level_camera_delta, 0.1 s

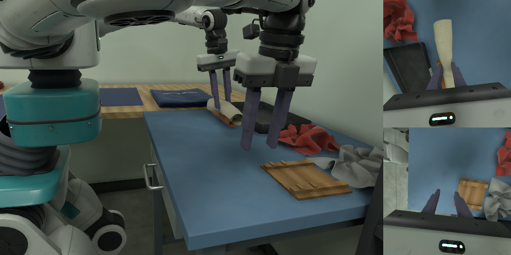R 138 176 460, -4 99 14, 97 0 26, 46. L 109 181 822, 17 98 5, -95 18 -25, 28. Base. Camera 1087, 1 31 95, 100 -3 0

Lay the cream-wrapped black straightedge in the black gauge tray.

R499500500 L525499523500500499491 B500500500
